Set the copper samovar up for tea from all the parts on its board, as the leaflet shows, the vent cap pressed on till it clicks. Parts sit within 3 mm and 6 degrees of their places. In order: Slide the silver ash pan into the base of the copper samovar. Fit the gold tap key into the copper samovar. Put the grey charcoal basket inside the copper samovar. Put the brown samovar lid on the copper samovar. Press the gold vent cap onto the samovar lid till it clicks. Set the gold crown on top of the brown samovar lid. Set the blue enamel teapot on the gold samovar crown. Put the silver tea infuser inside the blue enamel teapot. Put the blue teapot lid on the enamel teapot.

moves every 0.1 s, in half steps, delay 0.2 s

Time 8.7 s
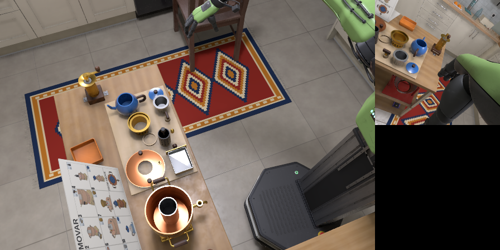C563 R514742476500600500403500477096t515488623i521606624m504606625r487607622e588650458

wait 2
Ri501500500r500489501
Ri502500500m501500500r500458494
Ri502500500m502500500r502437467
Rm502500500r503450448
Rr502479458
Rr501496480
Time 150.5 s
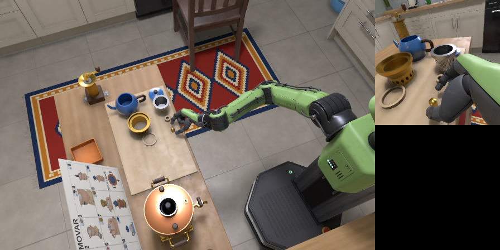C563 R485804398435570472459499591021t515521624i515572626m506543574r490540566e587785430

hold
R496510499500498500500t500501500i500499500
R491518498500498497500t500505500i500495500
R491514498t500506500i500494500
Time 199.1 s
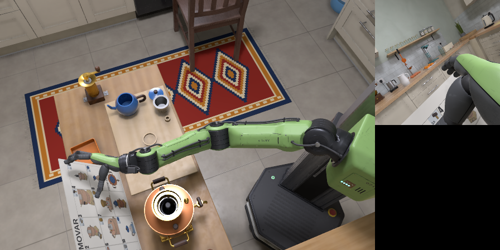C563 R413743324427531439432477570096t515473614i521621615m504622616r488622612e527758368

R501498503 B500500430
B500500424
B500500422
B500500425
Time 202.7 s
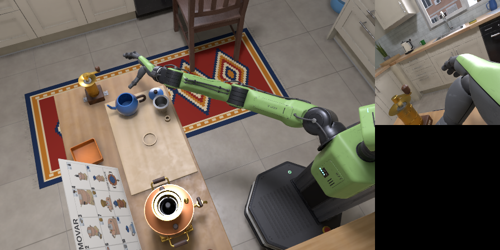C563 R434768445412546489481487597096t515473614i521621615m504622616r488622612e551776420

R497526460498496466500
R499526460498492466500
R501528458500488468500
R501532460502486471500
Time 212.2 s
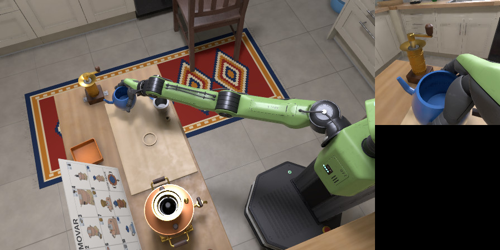C563 R428787425445580475459500591096t515475615i522607624m503600626r488597622e537757399

B500500506
Rt500517504i502493501m499495500r499501500 B500500521
R500504496t499507501 B500500540
R500500498t498465487i503519497m498496501r499496500 B500500497
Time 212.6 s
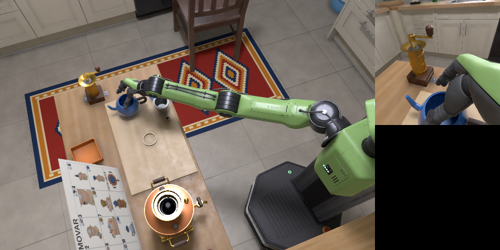C563 R428786425445579475459500591075t516497623i518585629m506589625r489595622e537757399

Rt499469491i502518496m499495500r499499500
Rt499487498m499495500
Rt500503502i500502498m500495500r500503500
R497500488t500502500i500497499m500495500
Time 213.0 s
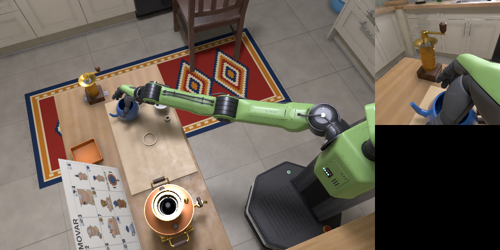C563 R426786422445580475458499591093t515482619i521595627m504584626r488594622e537757398

Rt500505502i500495500m500495500
Rt500505502i500495500m500495500
Rt500505502i500494500m500495500
Rt500504502i500495500m500495500
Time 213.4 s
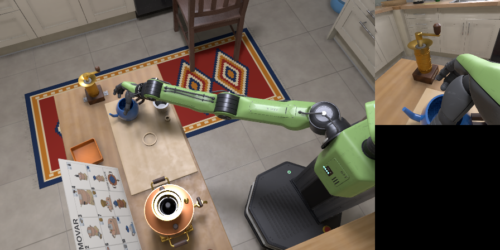C563 R426786421445580474457500590088t515484621i521595625m504579625r488597621e536756397

Rt500504501i500495500m500495500
Rt500509501i500495500m500495500
Ri500495500m500495500
Rt500506500i500495500m500495500
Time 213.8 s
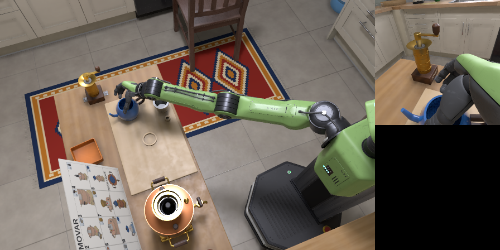C563 R426786421445580474457500590075t515490623i521588625m504572625r488597621e536756397

Rt500505500i500495500m500495500
Rt500506500i500495500m500499500
Rt500506500i500495500
Rt500506500i500495500
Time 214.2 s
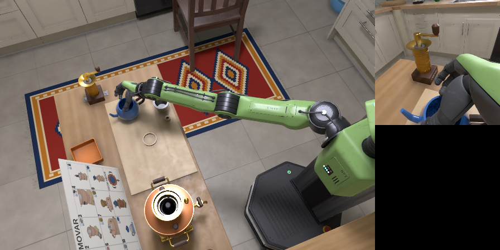C563 R426786422445580474457500590059t515500624i521581625m504567626r488597621e536756397

Rt500506500i500495500
Rt500506500i500495500
Rt500506500i500495500
Rt500506500i500495500
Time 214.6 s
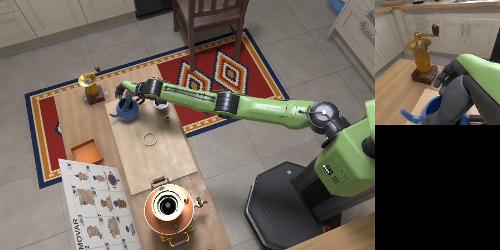C563 R426786422445580474457500590048t515507624i521575625m504566626r488597621e536756397

Rt500506500i500495500
Rt500505500i500495500
Rt500505500i500495500
Rt500504500i500495500
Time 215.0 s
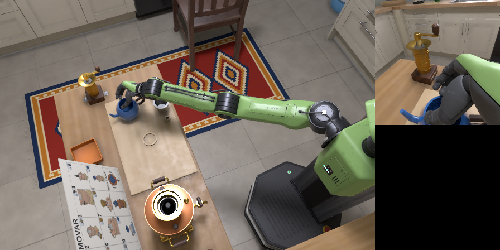C563 R426786422445580474457500590039t515513624i521569625m504567626r488597621e536756397

Rt500504500i500495500
Rt500504500i500495500
Rt500504500i500495500
Rt500504500i500495500
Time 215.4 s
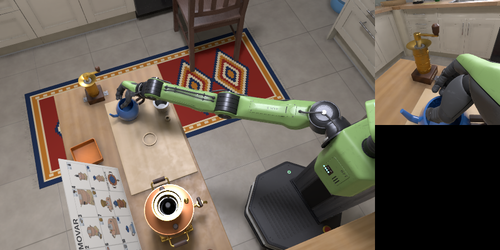C563 R426786422445580474457500590030t515520624i521562625m504567626r488597621e536756397

Rt500504500i500495500
Rt500504500i500495500
Rt499504500i500494500
Rt499504500
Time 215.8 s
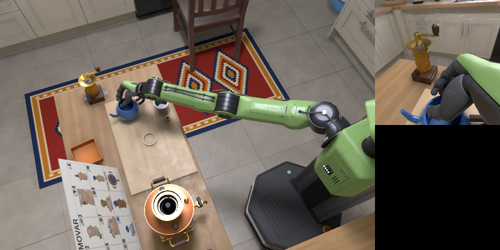C563 R426786422445580474457500590022t516524624i521556626m504567626r488597621e536756397

Rt500504500
Rt500504500
Rt500503500
Rt500503500
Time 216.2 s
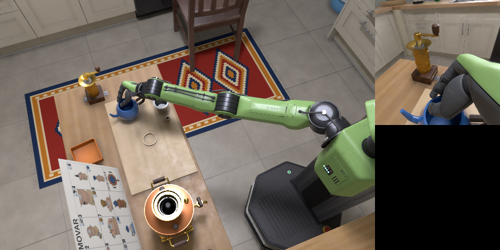C563 R426786422445580474457500590014t515529624i521551626m504567626r488597621e536756397

Rt500503500
Rt500503500
Rt500503500
Rt500503500
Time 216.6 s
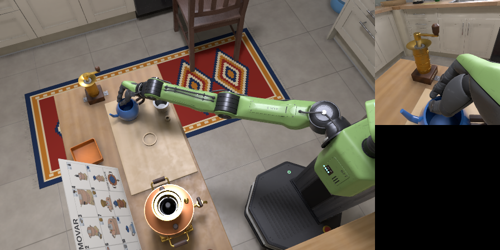C563 R426786422445580474457500590011t515533624i521550626m504567626r488597621e536756397

Rt500503500
Rt500503500
Rt500503500
Rt500504500
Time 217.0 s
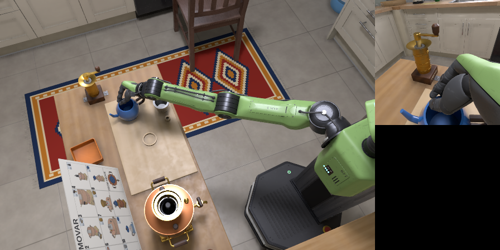C563 R426786422445580474457500590007t515537624i521550626m504567626r488597621e536756397

hold
R504496502500502500500t500504500
R510492503502504498500t501509497i500494498m500495499r500498500
R518488502502506496500t500500499i500503500m500502500r500502500
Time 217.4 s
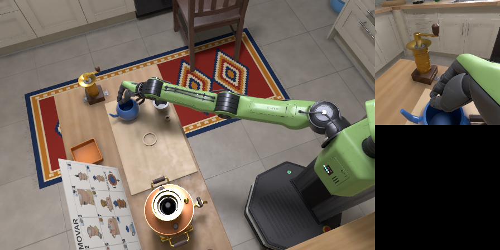C563 R426786422445580474457500590004t515539625i521551626m504567626r488597621e536756397

R524484501502506496500t499470502i502532502m500527500r500513497
R528484499504506496500t501444497i501563493m500546496r500519494
R530484497504506496500t500440490i499558489m500544492r500521491
R528486495502506496500t499460488r500514493
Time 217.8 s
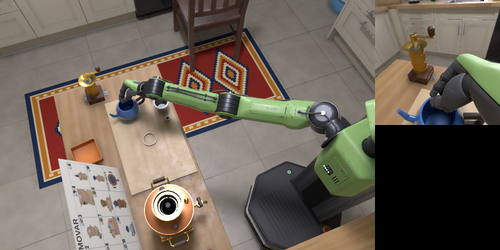C563 R429784422446581476460500592005t515540624i521553626m504567626r488597621e538761399

R526488495502506496500t498480490i499515492m500515493
R518494496t500493495
Rt501497498
R500500498
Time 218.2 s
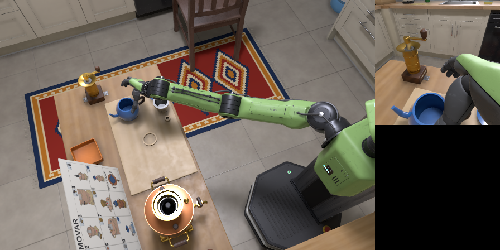C563 R436781422447583481465499594096t514475616i521618616m504617618r488621612e541766402

hold
hold
hold
hold
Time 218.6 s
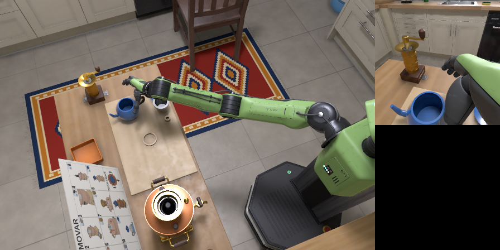C563 R436781421448583482466499594096t515472614i521621614m504621616r488622612e541766402

hold
R500500498
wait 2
R500502500
R496512498500498500500
R489526495
R485540494500496500500
R481548492500494500500
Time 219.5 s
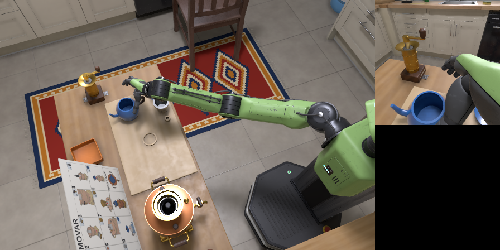C563 R436782421448583481465499594096t515472614i521621614m504621616r488622612e541766402

R481550492500494500500
R483548492498494500500
R485542494498494502500
R489534493500494502500
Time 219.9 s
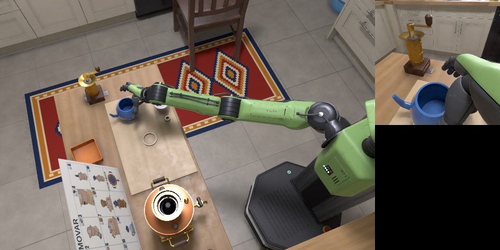C563 R432791419449583479461500592096t515472614i521621614m504621616r488622612e540767399

R491526495
R494520497500496500500
hold
R500504498
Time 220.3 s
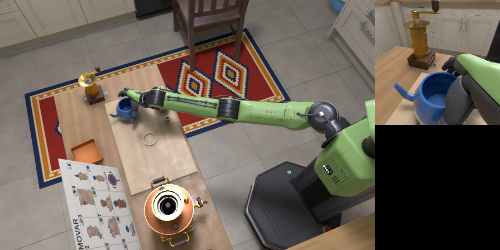C563 R430799418449583476457500590096t515472614i521621614m504621616r488622612e539766397

hold
R500500500t500505504i500494504m500496504r500496503
hold
Rt500504503i500494504m500495504r500495503
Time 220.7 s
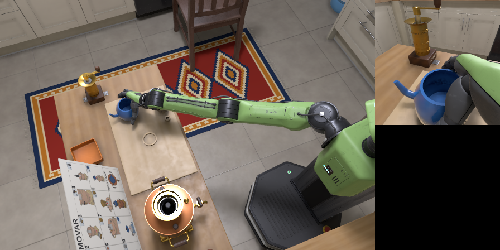C563 R429801418449583475456500590096t515472614i521621614m504621616r488622612e539765396

Rt500502501i500495503m500494503r500495503
Rt500502500i500495503m500494503r500496503
Rt500502501i500495503m500494503r500496503
Rt500503502i500496503m500495503r500496503
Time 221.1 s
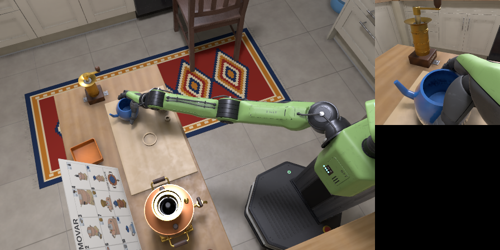C563 R429800418449583475456500590096t515477618i521614619m504615620r488616616e538765396

Rt500503502i500495503m500495503r500495503
Rt500503502i500498501m500495502r500495503
Rt500506503m500495501r500494502
Rt500506503m500495500r500494501
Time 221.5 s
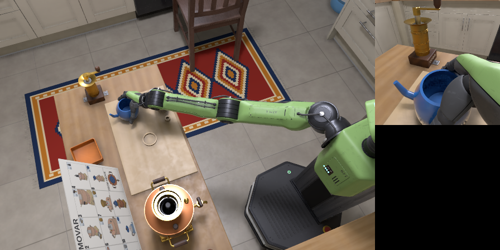C563 R429800418449583475457500590096t515480619i521610622m504608624r488611620e538765396

Rm500495500r500495500
Rt501501500m500495500r500495500
Rt501505502i500497501m500499500r500495500
Rt500519505i499490503m500496500
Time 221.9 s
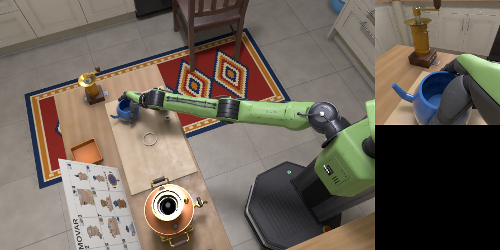C563 R429800418449583475456500590096t514482621i521608623m504603625r488603621e539765396

Rt500532507i499484505m500492501
Rt500542506i499479505m500489501r500494501
Rr500493501
Rt500538504m500488500
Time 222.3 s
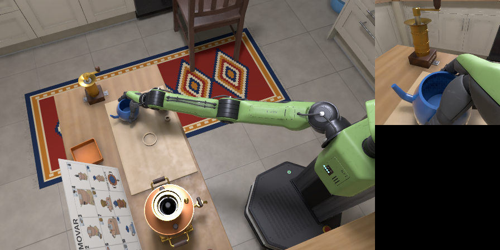C563 R429800418449583475456500590096t515485622i521605624m504601625r488600621e538765396

Ri499480504
Rt499536504
hold
Rm501487501r501492501
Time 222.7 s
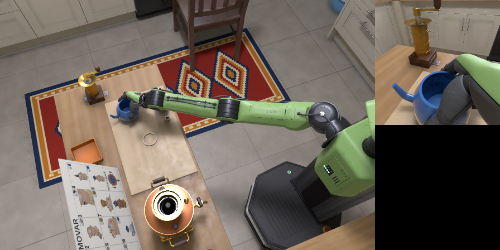C563 R429800418449582475456500590096t515489623i521604625m504602625r487600621e538765396

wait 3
Rt497535504i499482504r502492501
hold
R500502500
hold
hold
R500496500
R500490500
R498484500
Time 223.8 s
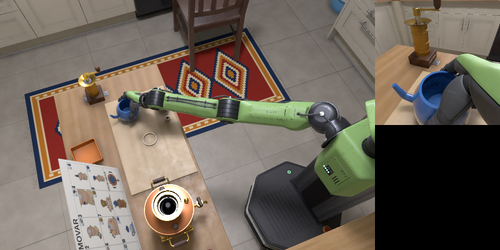C563 R429800418449583475457500590096t515488623i522605625m504602625r488600621e539765396

R500476500
R500472500500502502500
R502472500
Rt500534504m500486500
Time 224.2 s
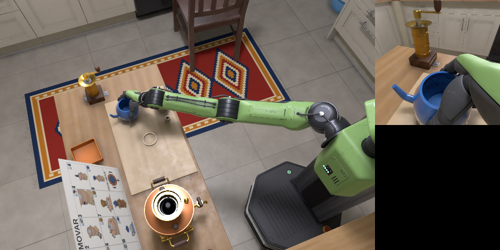C563 R429798418449583476457500590096t513488623i522605625m504602626r487600621e538764397

R500492500
hold
hold
hold
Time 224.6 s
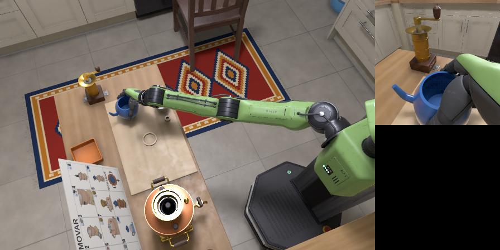C563 R429795418449582476457500590096t513488623i522604625m504602625r487600621e538764397

Rt501534504
hold
R502496498
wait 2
R500498500500500498500
Rt502533504r502491501
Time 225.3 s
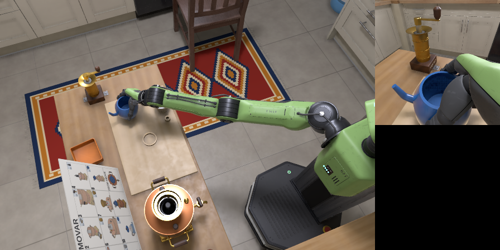C563 R429794418449582476457500590096t513488623i522604625m504602625r487600622e538764397

R503494494
R508494483
R518492466
R531490448
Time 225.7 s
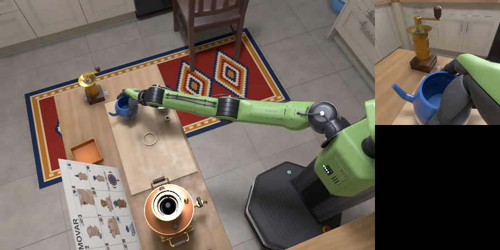C563 R429794417449583475457500590096t515488623i522604625m504601625r488600622e538764397

R546488439502502500500
R558488437500502502500
R568492444503502506500t499533504i498482504m499487501
R576496456503502510500
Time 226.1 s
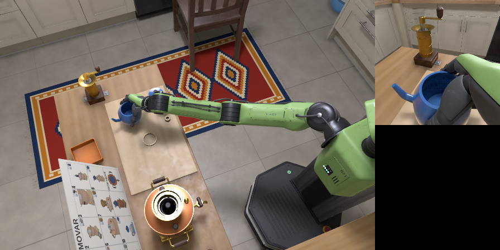C563 R435793408449583477458500591096t515488623i522604625m504601625r488600622e543774398

R581500471506498515500
R585500483508494521500
R578500494511488525500
R562498497511482527500t498532504m501486500
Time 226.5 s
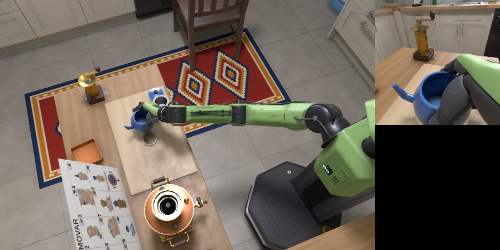C563 R450792399442579480459494591096t515488623i521604625m503601626r487600622e554787405

R546498497509478527500
R534498494509472523500
R527500491508468519500
R521502490506466515500
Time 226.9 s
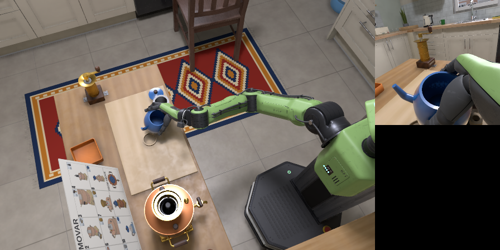C563 R463791399431570479454480586096t515488623i521604625m503601626r487600622e570788424

R517504486503464512500
R514504484503464506500
R512504485504464502500
R510502485504462500500
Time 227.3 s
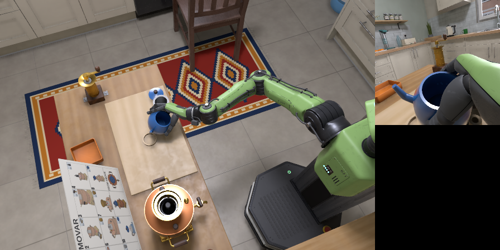C563 R468791396429561464437468571096t514488623i521604625m504601626r487600622e578776439

R510500483506462497500
R510498483506464495500
R508498485505464493500
R509500487505466491500
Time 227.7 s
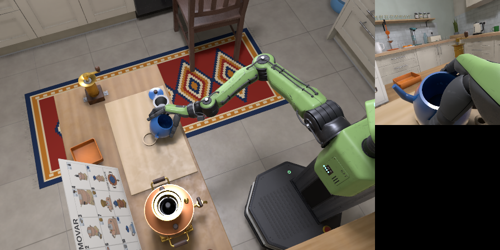C563 R470791392441562448421466550096t514488623i521604625m504601626r487600622e578760447

R509500489509468489500
R511500491513468487500
R509500493512468485500
R512500497512468483500
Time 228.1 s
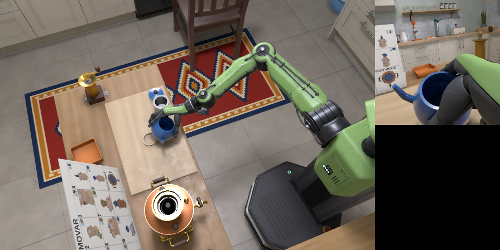C563 R473792389459567438409469528096t514488623i521604625m504601626r487600622e575745448

R512500499512468483500t498531504r502490501
R514500500512468483500
R515500504512468483500
R515500506512470483500
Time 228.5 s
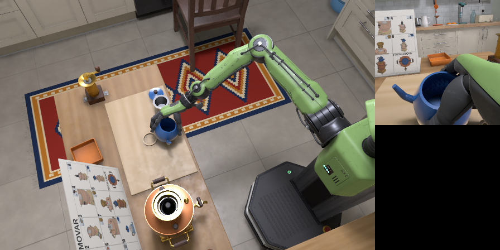C563 R476793388479575437403478506096t514488623i521604625m504601626r487600622e569730444

R515498508512472483500
R517498508512474483500
R515496506510478485500
R511496505507482489500
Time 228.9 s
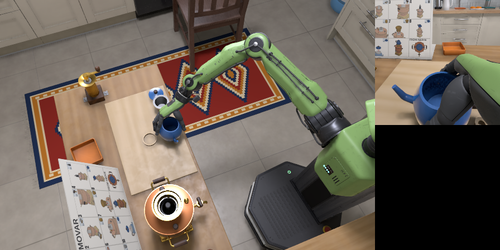C563 R480793390505582443402492480096t513488623i521604625m504601626r487600622e563722438

R506496503505490493500
Ri499484504
hold
hold
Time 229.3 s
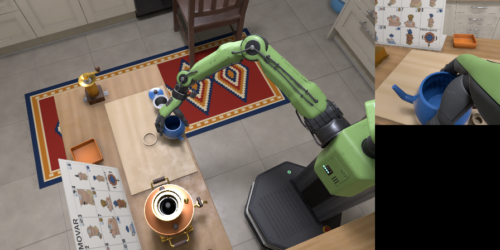C563 R483793391519584449405502468096t513488623i521604625m504601626r487600622e559718434

hold
Rt501531505m500488501
hold
R500498500
R500500500
hold
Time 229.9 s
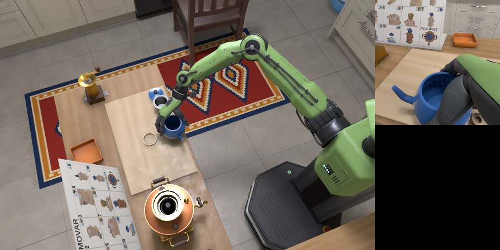C563 R484793391519584449405503468096t513486622i521604625m503600626r488599622e559717434

hold
hold
B500500504
B500500517
R500498498500498500500 B500500536
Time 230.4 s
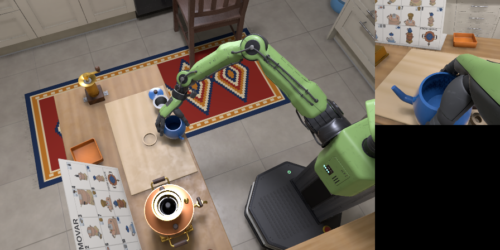C563 R484793391519584449405502468096t513486622i521603625m503600626r488598622e559718434

B500500552
R498498494 B500500563
R500496496t502533505i499485503r501492501 B500500566
B500500563
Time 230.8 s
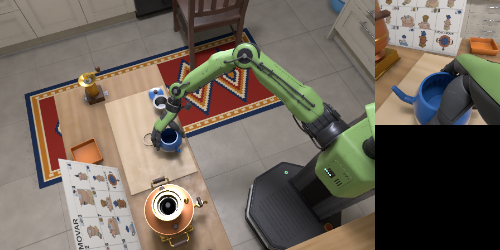C563 R479793372525584452410502457096t513486622i521603625m503600626r488598622e551718425

B500500553
B500500538
B500500520
R499498504
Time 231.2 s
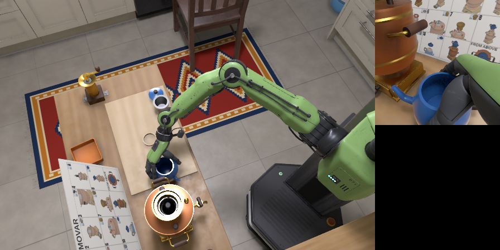C563 R477793342533584457418503442096t515486622i521604625m503599626r487598622e538718406

hold
hold
hold
hold
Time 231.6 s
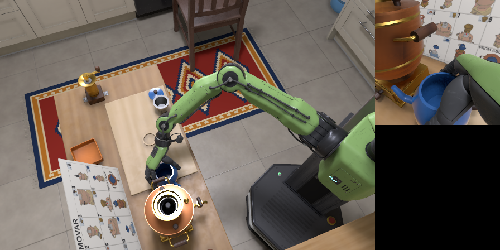C563 R477793339534584458420502440096t515486622i521604625m503599626r487598622e536718402

R502492511498496502500t499533505m500490500r502493501
R504486523493488503500
R506484542493480503500
R511488557494472501500
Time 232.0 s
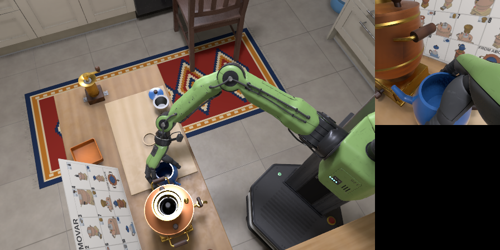C563 R477792341534584457421501439096t514486622i521604625m503599626r487598622e536718403

R519492569496468501500
R528500575498464500500
R533510572500466498500
R533518559500474498500
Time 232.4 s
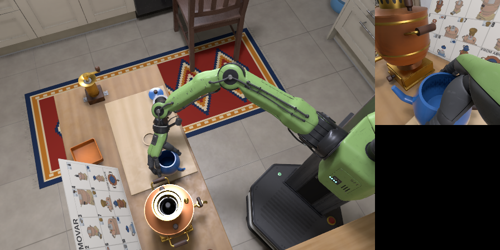C563 R480791353542582461435497424096t514486622i521604625m503599626r487598623e538722407

R524528535
R513532515502500500500
R506522503
hold
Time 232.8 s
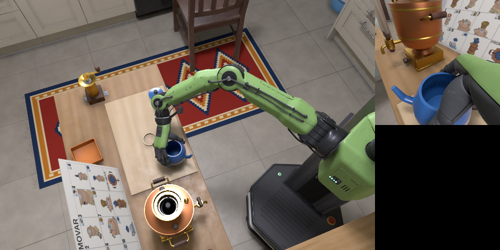C563 R486795364548582467446497416096t514486622i521604625m503599626r487598623e538727409

hold
hold
R500502498
R500506498502502500500
R500510500502504500500
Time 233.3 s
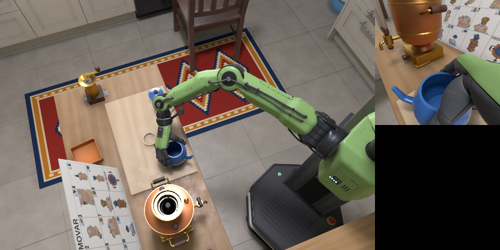C563 R486797364547582467445498416096t514486622i521604625m503599626r487598623e538728409

R500508500500504502500
R500504500
hold
hold
